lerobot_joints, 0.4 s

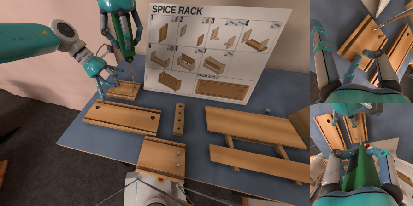R joints 92 6 -87 53 98 -78 136, 491 51 197, -1 0 -100, 30 -95 0, 35, tips 0 -24 122, 24 0 122, 0 25 122, -24 0 122. L joints 47 24 -45 51 -94 75 -89, 501 132 29, -17 -54 -82, -24 -78 57, 6, tips 0 12 123, 94 0 110, 0 -8 121, -92 0 112. Torso joints 544. Base. Head -5 52. Camera 151 -7 331, 61 -5 -79, -9 -100 0
{"right_j1.pos": 92.3, "right_j2.pos": 6.4, "right_j3.pos": -87.1, "right_j4.pos": 53.5, "right_j5.pos": 98.0, "right_j6.pos": -78.0, "right_j7.pos": 136.4, "right_grip.pos": 28, "right_thumb_x.pos": 0.0, "right_thumb_y.pos": -23.5, "right_thumb_z.pos": 122.0, "right_index_x.pos": 23.9, "right_index_y.pos": 0.0, "right_index_z.pos": 122.1, "right_middle_x.pos": 0.0, "right_middle_y.pos": 24.6, "right_middle_z.pos": 122.0, "right_ring_x.pos": -24.3, "right_ring_y.pos": 0.0, "right_ring_z.pos": 122.1, "left_j1.pos": 47.2, "left_j2.pos": 23.7, "left_j3.pos": -45.5, "left_j4.pos": 51.2, "left_j5.pos": -93.8, "left_j6.pos": 74.7, "left_j7.pos": -89.1, "left_grip.pos": 5, "left_thumb_x.pos": 0.0, "left_thumb_y.pos": 11.6, "left_thumb_z.pos": 122.7, "left_index_x.pos": 94.4, "left_index_y.pos": 0.0, "left_index_z.pos": 110.2, "left_middle_x.pos": 0.0, "left_middle_y.pos": -7.6, "left_middle_z.pos": 121.2, "left_ring_x.pos": -92.3, "left_ring_y.pos": 0.0, "left_ring_z.pos": 111.9, "t1.pos": 544.4, "forward.pos": 0.0, "left.pos": 0.0, "turn_left.pos": 0.0, "pan.pos": -5.1, "tilt.pos": 52.0}

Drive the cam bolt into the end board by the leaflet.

{"right_j1.pos": 92.3, "right_j2.pos": 6.3, "right_j3.pos": -87.1, "right_j4.pos": 53.4, "right_j5.pos": 98.0, "right_j6.pos": -78.1, "right_j7.pos": 136.4, "right_grip.pos": 16, "right_thumb_x.pos": 0.0, "right_thumb_y.pos": 8.4, "right_thumb_z.pos": 101.0, "right_index_x.pos": -18.9, "right_index_y.pos": 0.0, "right_index_z.pos": 87.4, "right_middle_x.pos": 0.0, "right_middle_y.pos": -18.1, "right_middle_z.pos": 87.4, "right_ring_x.pos": 18.4, "right_ring_y.pos": 0.0, "right_ring_z.pos": 87.4, "left_j1.pos": 47.2, "left_j2.pos": 23.5, "left_j3.pos": -45.5, "left_j4.pos": 50.8, "left_j5.pos": -93.7, "left_j6.pos": 74.6, "left_j7.pos": -89.3, "left_grip.pos": 12, "left_thumb_x.pos": 0.0, "left_thumb_y.pos": 11.8, "left_thumb_z.pos": 122.7, "left_index_x.pos": 96.5, "left_index_y.pos": 0.0, "left_index_z.pos": 108.2, "left_middle_x.pos": 0.0, "left_middle_y.pos": -17.7, "left_middle_z.pos": 125.3, "left_ring_x.pos": -95.3, "left_ring_y.pos": 0.0, "left_ring_z.pos": 109.0, "t1.pos": 544.3, "forward.pos": 0.0, "left.pos": 0.0, "turn_left.pos": 0.0, "pan.pos": -5.2, "tilt.pos": 52.0}
